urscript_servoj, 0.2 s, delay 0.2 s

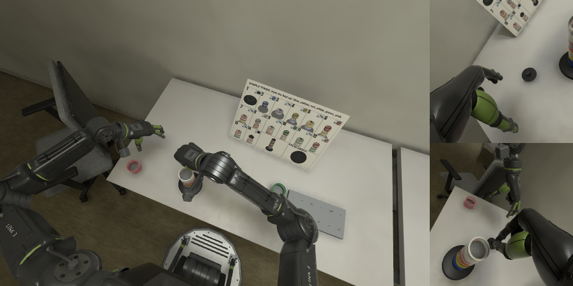R joints 61 4 -62 102 55 -72 10, 400 169 226, 4 16 -99, 30 94 16, 0, tips 15 40 124, 17 51 125, 6 45 63, -10 42 56, -22 41 51. L joints 42 79 -48 105 86 -51 -10, 461 365 157, 0 0 -100, -85 52 0, 94, tips 15 8 124, 24 -101 126, 7 -101 125, -10 -41 66, -21 -39 59. Torso joints 459. Base. Camera 224 -10 877, 41 15 -90, 35 -94 0
servoj([1.0648, 0.0768, -1.0751, 1.7757, 0.9664, -1.2627, 0.1780]) # right
rq_move(255) # right
set_thumb([0.015, 0.040, 0.124]) # right
set_index([0.017, 0.051, 0.125]) # right
set_middle([0.006, 0.045, 0.063]) # right
set_ring([-0.010, 0.042, 0.056]) # right
set_little([-0.022, 0.041, 0.051]) # right
servoj([0.7351, 1.3768, -0.8328, 1.8412, 1.5067, -0.8832, -0.1768]) # left
rq_move(6) # left
set_thumb([0.015, 0.008, 0.124]) # left
set_index([0.024, -0.101, 0.126]) # left
set_middle([0.007, -0.101, 0.125]) # left
set_ring([-0.010, -0.041, 0.066]) # left
set_little([-0.021, -0.039, 0.059]) # left
set_torso([0.459])
set_base([0.000, 0.000, 0.0000])

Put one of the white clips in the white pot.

servoj([1.0648, 0.0550, -1.0823, 1.7543, 0.9693, -1.2418, 0.1520]) # right
set_thumb([0.016, 0.051, 0.120]) # right
set_index([0.019, 0.041, 0.121]) # right
set_middle([0.006, 0.045, 0.062]) # right
set_ring([-0.010, 0.042, 0.057]) # right
set_little([-0.021, 0.041, 0.051]) # right
rq_move(5) # left
set_thumb([0.015, 0.008, 0.125]) # left
set_index([0.023, -0.100, 0.126]) # left
set_middle([0.007, -0.102, 0.125]) # left
set_ring([-0.010, -0.041, 0.065]) # left
set_little([-0.021, -0.038, 0.059]) # left
set_base([0.000, 0.000, -0.0002])
